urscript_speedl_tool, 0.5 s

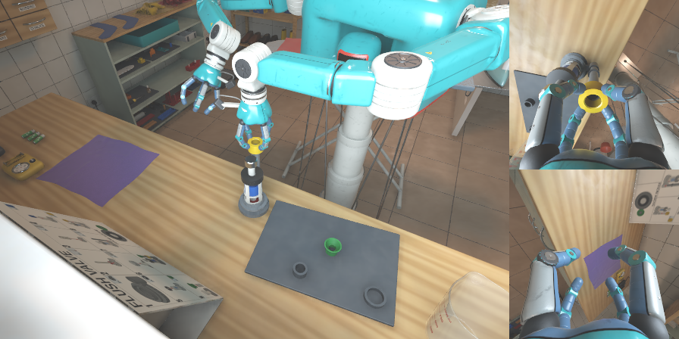R -194 479 785, -46 79 -41, -87 -50 3, 55, tips 0 -35 123, 35 0 123, 0 34 123, -34 0 123. L -15 488 616, -1 100 0, -58 0 81, 36, tips 0 23 123, 25 0 123, 0 -26 123, -24 0 123. Camera 677, -2 69 72, 100 3 0

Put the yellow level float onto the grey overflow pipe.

speedl(in_tool([0.000, 0.000, 0.000, 0.00, 0.00, 0.00]), a=5) # right
rq_move(144) # right
set_thumb([0.000, 0.000, 0.000]) # right
set_index([0.000, 0.000, 0.000]) # right
set_middle([0.000, 0.000, 0.000]) # right
set_ring([0.000, 0.000, 0.000]) # right
speedl(in_tool([0.001, 0.000, 0.098, 0.00, 0.00, 0.00]), a=5) # left
rq_move(213) # left
set_thumb([0.000, 0.000, 0.000]) # left
set_index([0.000, 0.000, 0.000]) # left
set_middle([0.000, 0.000, 0.000]) # left
set_ring([0.000, 0.000, 0.000]) # left
